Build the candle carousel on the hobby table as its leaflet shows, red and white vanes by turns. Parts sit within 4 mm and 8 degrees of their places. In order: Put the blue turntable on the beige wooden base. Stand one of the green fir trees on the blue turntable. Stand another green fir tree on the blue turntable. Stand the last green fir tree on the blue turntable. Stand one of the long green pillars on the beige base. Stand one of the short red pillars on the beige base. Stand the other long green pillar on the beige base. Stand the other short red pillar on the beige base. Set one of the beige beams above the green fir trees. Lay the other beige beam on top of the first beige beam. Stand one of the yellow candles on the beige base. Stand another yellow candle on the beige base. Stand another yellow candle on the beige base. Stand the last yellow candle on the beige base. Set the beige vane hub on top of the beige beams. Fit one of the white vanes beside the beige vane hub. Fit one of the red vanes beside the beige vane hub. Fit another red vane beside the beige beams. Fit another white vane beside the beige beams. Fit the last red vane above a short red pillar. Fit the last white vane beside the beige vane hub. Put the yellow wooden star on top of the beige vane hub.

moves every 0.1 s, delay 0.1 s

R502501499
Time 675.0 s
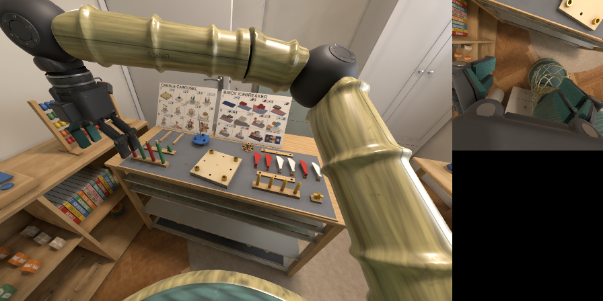C538 R425564322501600500596499472112e552522327

R501498500
R501494500e472496499
R501488500e473489499
R502482500e473483499
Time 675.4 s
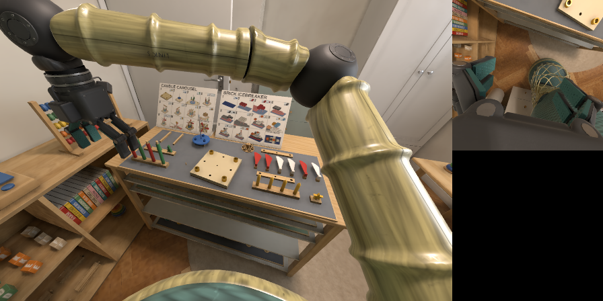C538 R425563322501600500596499472112e552523327

R502477500e472481498
R502474500e472479497
R501477500e471481498
R501480500e471482499
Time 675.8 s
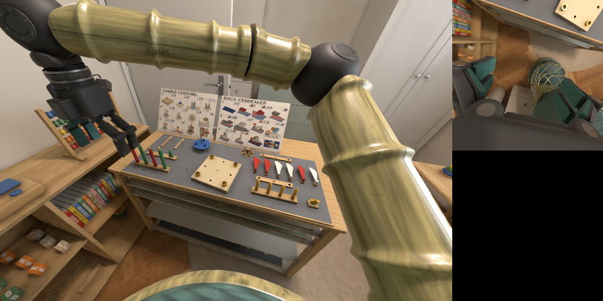C538 R426562322501600500596499472112e552523327

R501481500e471482499
R502480500e471482499
R502480500e471482499
R502480500e471481499
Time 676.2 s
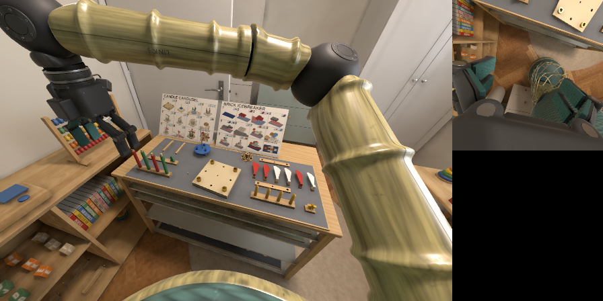C538 R426562321501600500596499472112e552523327

R501479500e470480498
R501480500e470482498
R501482500e470484499
R502481500e470483499
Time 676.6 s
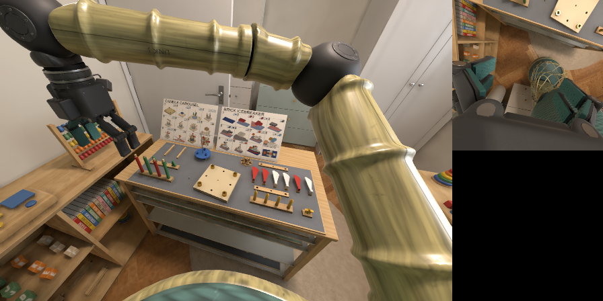C538 R426562321501600500596499472112e553522327

R502481500e470482499
R502482500e470483499
R501486500e469485500
R501492500e469491500
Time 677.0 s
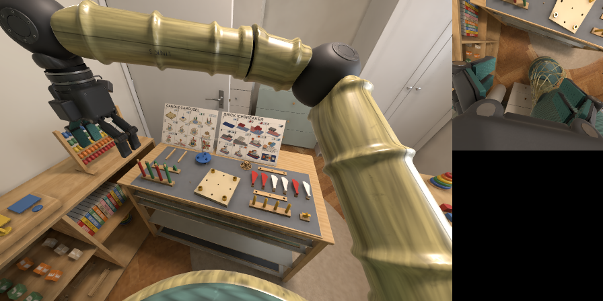C538 R426563321501600500596499472112e553523327

hold
hold
hold
hold
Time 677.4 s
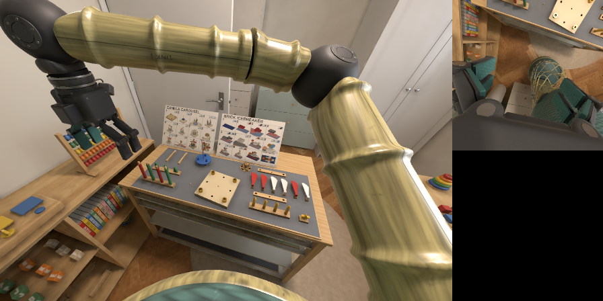C538 R426564321501600500596499472112e553523327

hold
B500500499
B500500494
B500500487
B500500479
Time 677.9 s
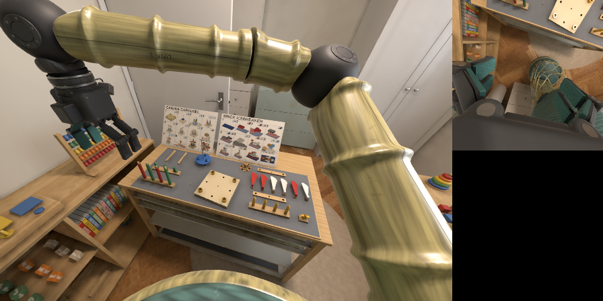C538 R426564321501600500596499472112e554522327

R502500501 B501500471
R499503507 B501500464
B501500459
B500500454
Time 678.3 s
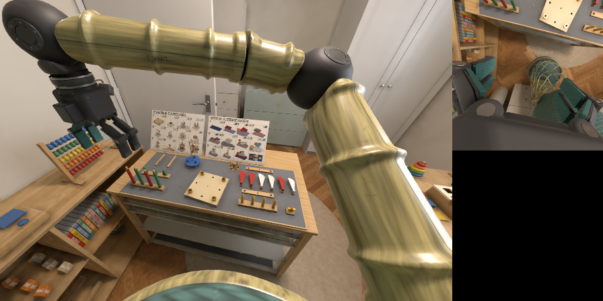C537 R422562326500600501596501472112e543525336

B500500449
B499500443
R507497499 B499500438
B500500433
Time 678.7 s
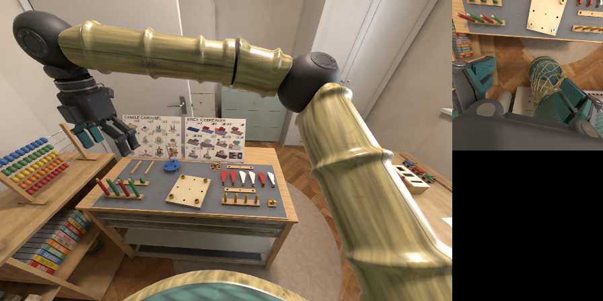C537 R419565329501600500596499472112e540526336

B500500429
B500500425
B500500421
B500500419
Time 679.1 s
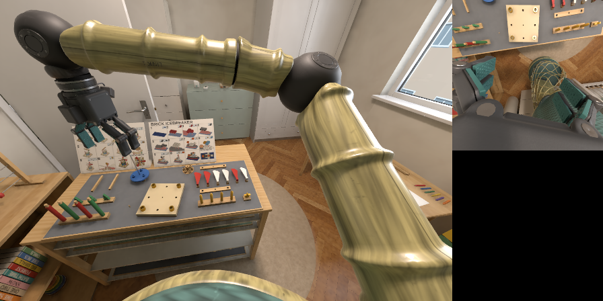C537 R420565329501600500596499472112e540526336

B500500418
B500500417
B500500415
B500501415
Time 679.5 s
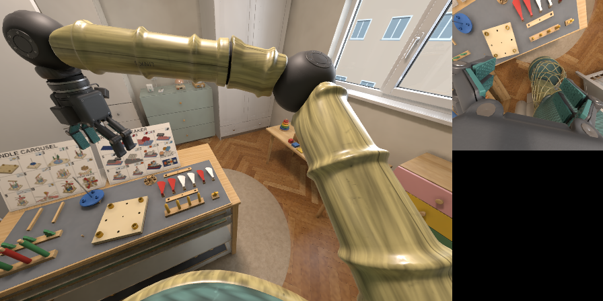C537 R414563327499600499596501472112e526525332

B499500417
B499500419
B500500419
R508500505 B501500420
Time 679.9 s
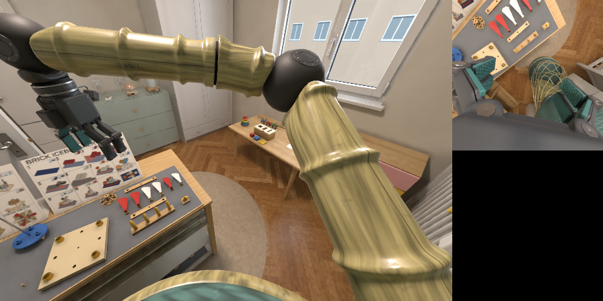C537 R411564326501600500596499472112e525525332

B502500422
B501500427
B500500432
B500500437
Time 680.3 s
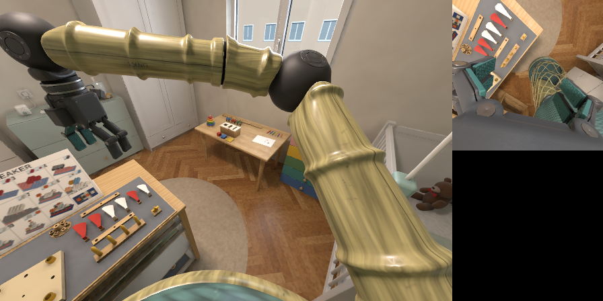C537 R413564327500600500596500472112e526525332

B499500443
R489503499 B499500449
B500500455
B500500460
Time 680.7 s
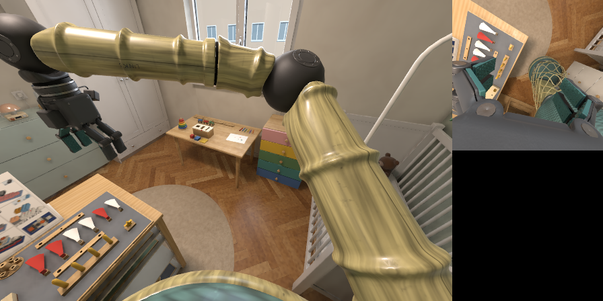C537 R410564326501600500596499472112e522525332

B500500466
R499501502 B500500473
B500500481
R491503500 B500500488
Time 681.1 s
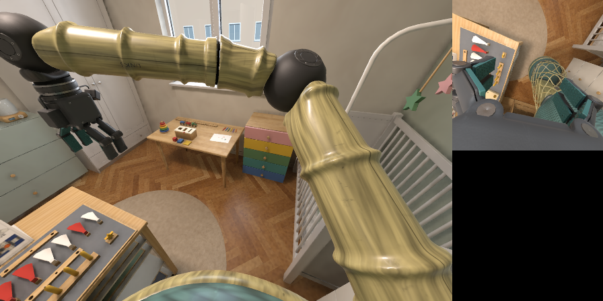C537 R410563326500600500596500472112e520524331

hold
B495500499
R500500502 B485500500
B473500501
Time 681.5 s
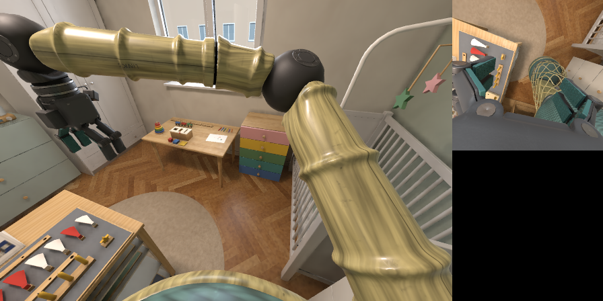C538 R410564326500600500596500472112e520524330

B462500501
B452500501
B445500501
B440500501
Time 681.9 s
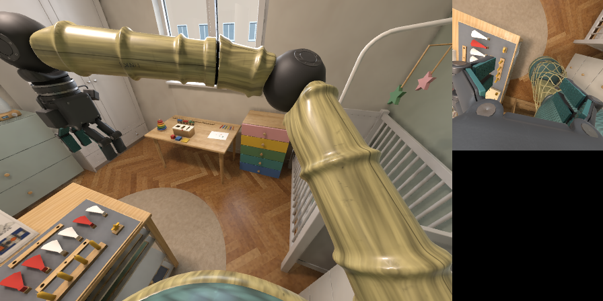C538 R411565325501600500596499472112e526524330

B436500501
B434500500
B435500499
B439500499
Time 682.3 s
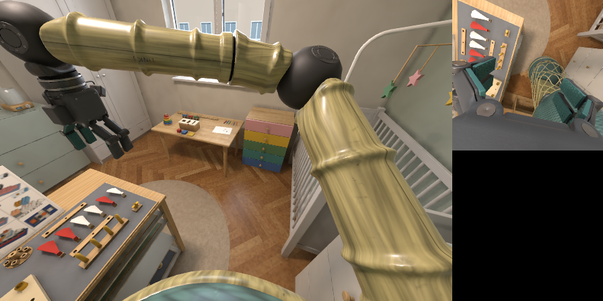C538 R418563324500600500596500472112e536522329

B445500500
B452500500
B462500500
B473500500
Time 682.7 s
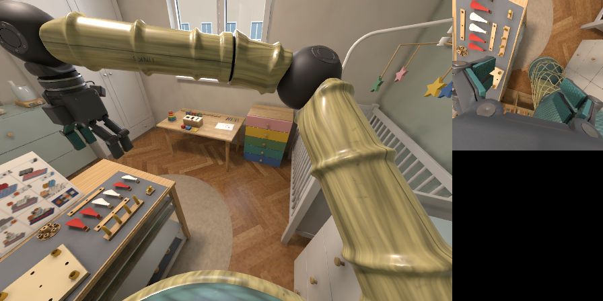C538 R418563324501600500596499472112e537523329

B485500500
B495500501
B500500505
B500500513
